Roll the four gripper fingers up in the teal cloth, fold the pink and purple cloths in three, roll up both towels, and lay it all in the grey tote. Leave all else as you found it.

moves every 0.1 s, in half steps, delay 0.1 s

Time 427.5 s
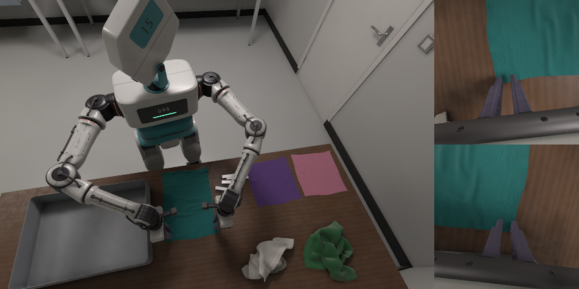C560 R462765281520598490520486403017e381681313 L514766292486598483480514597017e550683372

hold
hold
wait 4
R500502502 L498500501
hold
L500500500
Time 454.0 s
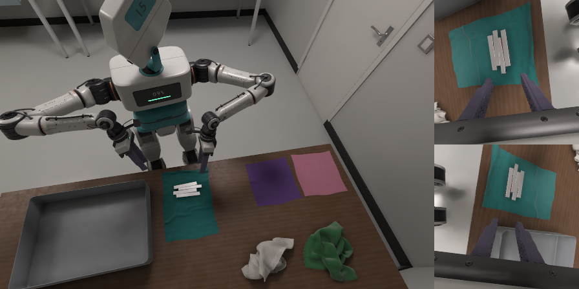C560 R430727354537589475519466408038e330666361 L492742361487592463481534592060e560670431

B443500501
B449500500
B458500500
B469500500
B482500500
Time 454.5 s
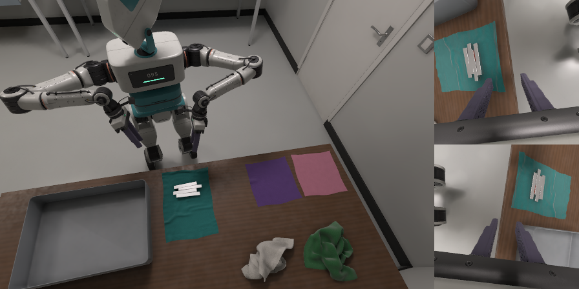C560 R420727379537589474519466408038e321666386 L483742386487592463481535592060e551670456

hold
hold
hold
hold
hold
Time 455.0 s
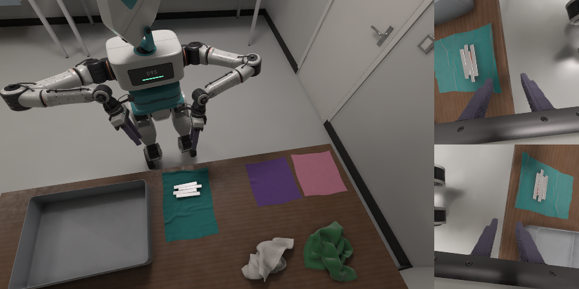C560 R420727380537589475519466408038e321666387 L483742387487592463481534592060e551670457

hold
hold
R523534489497500497505 L514514495490500499497
R545566478495500495508 L527528490480502499496
R550574475493498494500 L532534489477502500500
R545566478489498493510 L525532490477502500500
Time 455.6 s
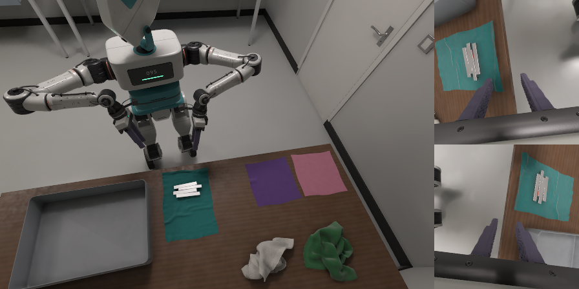C560 R426736377539588473519463409042e327670381 L486746386487588454482543588060e554675463

R539560485485498492500 L520532493477502500500
R536556488482498491500 L518534494477504502500
R535552490478496488500 L518534494477504502500
R533548492474496487504e533552484 L516532494475504500500e506520524
R529544491470496488500 L512532493475504500500
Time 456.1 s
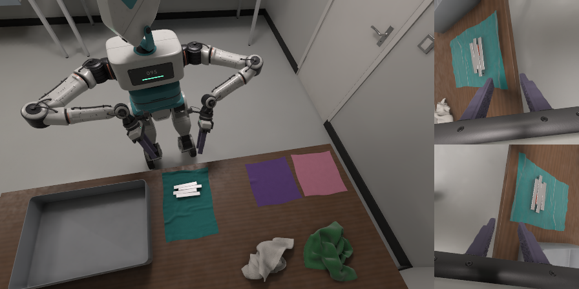C560 R437752373547579461518448417052e337683375 L492755383484576437484561577056e557683474

R527538490468496488500 L512530493475506502497e503552544
R523536491470498488500 L510530494477506500500
R518536492471498491500 L510530492478504498500
R515534491473498491500 L505528489476502498500
R513532489475498492500 L504528491476502498500
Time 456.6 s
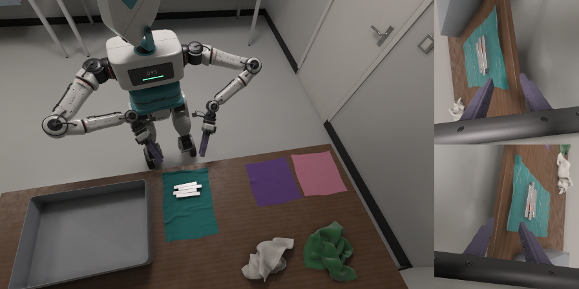C560 R443763371555561442514425435052e345700374 L494764381481560422487577563053e557696482

R511530490475498492500 L502526490478504498500
R509528490475498494500 L502524490478502497500
R508526492475498494500 L502524490476502496500
R508526492475498494500 L501524490476502496500
R504524491476500496500 L501522490476502496500
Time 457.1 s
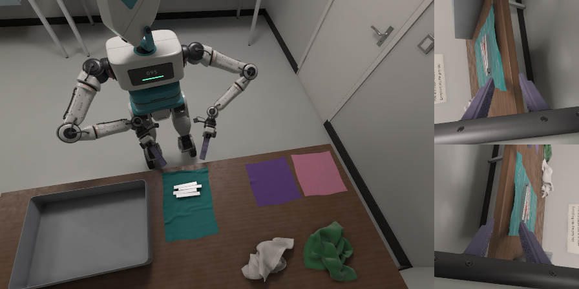C560 R446771368559542431509411455052e350713377 L495771379481543412490589545053e554709486

R504520493478500497500 L502518490479500495500
R501512496486500497500 L501512494486500497500
hold
hold
hold
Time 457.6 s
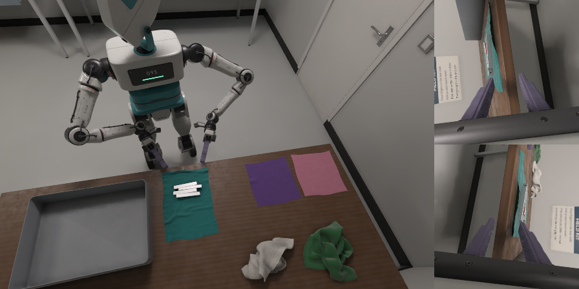C560 R446775367560531426507406466052e352718379 L495774377481532407493594534053e552714487

hold
hold
R500500498
L500500498
R500500498
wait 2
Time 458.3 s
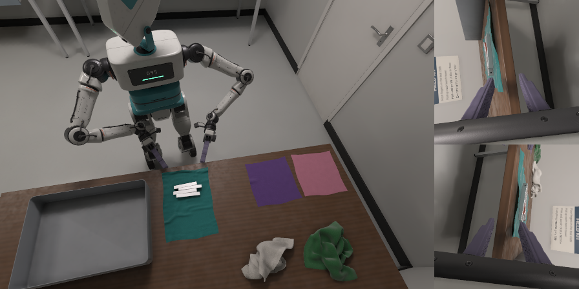C560 R446774367560531426507406466052e352717379 L495774377481532407493594534053e552714487

hold
R501506496500500500510 L501506496500500500509
R502514490500500500518 L502514492500500500517
R503516486 L503516486
R504514484 L502514482
R505510479 L504512474
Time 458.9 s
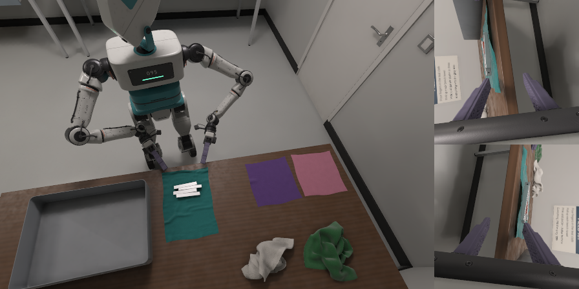C560 R447778364560531426507406466070e352718379 L496777374481532407493594534070e551717485

R505508472 L508508467
R504506474 L506506467
R503508478 L505508472e495502478
R501512488 L504510484
R501514496 L503514495
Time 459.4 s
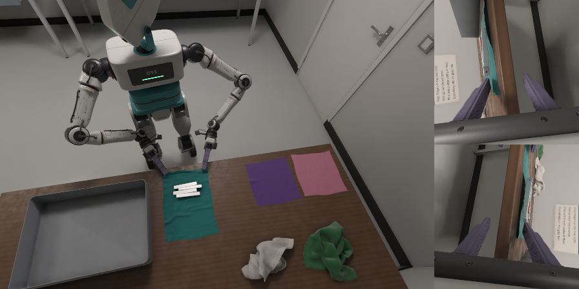C560 R448780358560531426507406466070e352717379 L497780367481532407493594534070e549718480

R500514502 L500516500
R500510502 L500514502
R499508504 L499506506
R500504508 L498504510
R499502514 L498504516
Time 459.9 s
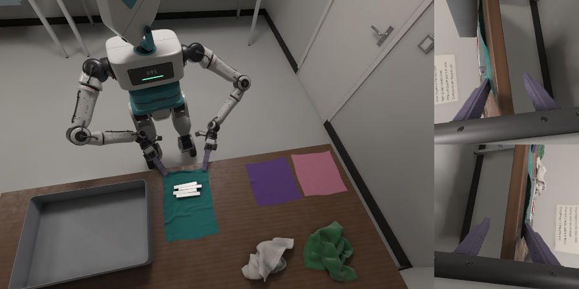C560 R448782359560530426507406467071e353719379 L497782367481531407493594533070e548720480

R495502519 L496504524
R494502525 L494504532
R492502531 L493504537
R493502535e505510503 L491504543
R493502535 L491504543
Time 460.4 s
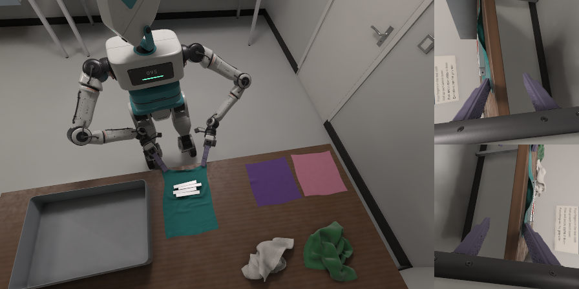C560 R447782366560530426507406467071e353721381 L495782376481531407493594533071e549719485

R496502524 L495504528
hold
hold
hold
R498502500500500500497 L501504502502500500497
hold
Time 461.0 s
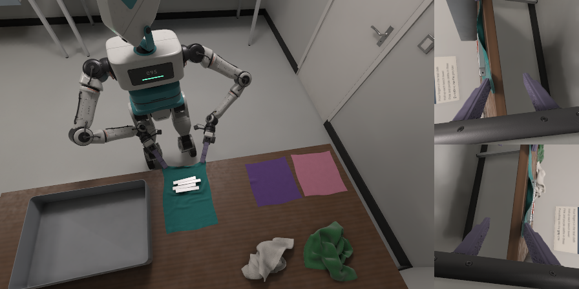C560 R446782369561530426507406467071e353722381 L495782379481531407493594533071e549719487

hold
R500504500501500502497
hold
R500506502502500500497 L501506504502500500497
hold
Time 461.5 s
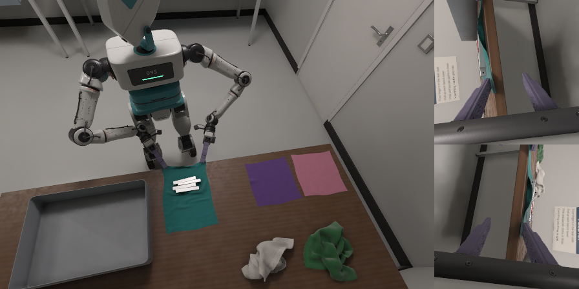C560 R446781369560529426506406468064e353722381 L495781379481531407493594533066e550719487

R500508502504500501497 L501508504502500500497
hold
R500508502503500503497 L501508504504500501497
hold
R499510504504500501497 L501510504504500501497
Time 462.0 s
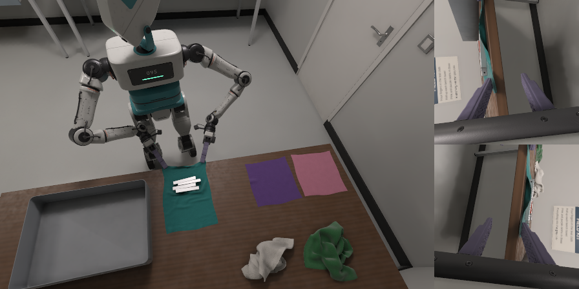C560 R446781368560529426506405468061e353722381 L495781379481530407493594532062e550719487

hold
L501512504504500499497
hold
L500514506506500501497
hold
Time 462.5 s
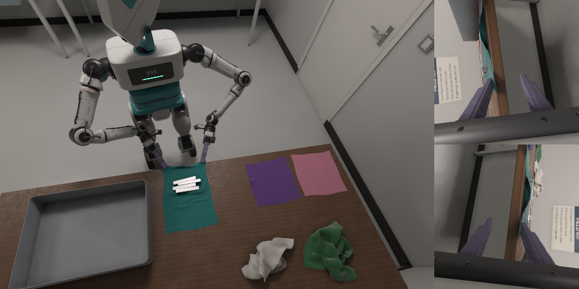C560 R446781368560528425506405468059e353723381 L495780378481530406494595531057e550719487

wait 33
R497510503 L500514506
R498508501 L501512504
R498504500505498503497 L501508504
R500498498 L501502502504500501497
R501494496 L502496500
R501488494 L503492497
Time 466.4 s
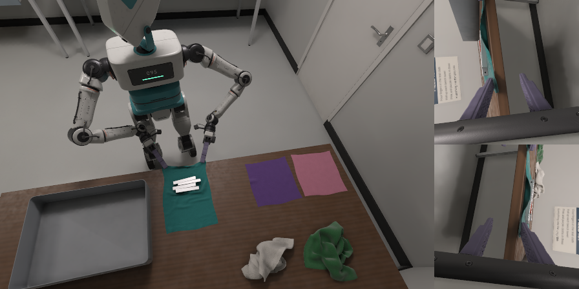C560 R446780368561531427507406467056e352721381 L495780378481531407493594533056e550718488

R501486494500500500497 L501488494
R501486494 L499486496500500500497
R501486496500502500497 L501486496
R500488498 L500488498500500500497
R500490500500500500497 L500490500
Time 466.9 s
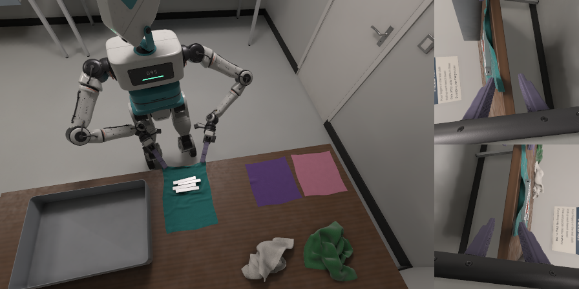C560 R446777367560531426507406466050e352719380 L495777377481531407493594533048e551716488

R498490500 L500490502500500500497
R500490502500500500497 L500492502
R499492504 L499492504500500500497
R499494504500500500497 L499494504
R500496502e505496497 L500496502500500500497
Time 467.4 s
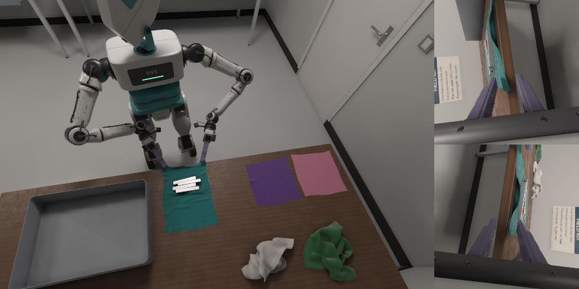C560 R446774368560531426507406466041e351718380 L495774378481532407493594533042e552715488

R500498500500500500497
L500498500500500500497
R500500500500500500497
L500500500500500500497
R500500500500500500497
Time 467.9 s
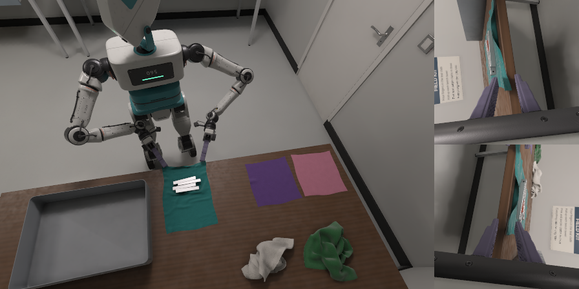C560 R446774368560531426507406466035e351718379 L495774378481532407493594533033e552714489

L500502500500500500497
R500502500500500500497
L500500500500500500497
R502500500500500500497
L500500500500500500497
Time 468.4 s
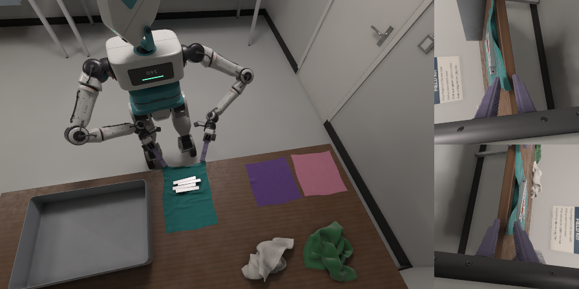C560 R446774368560531426507406466026e351718379 L495774378481532407493594533027e552714489

R500500500500500500497
L500500500500500500497
R498500500500500500497
L500500500500500500497
R500500500500500500497
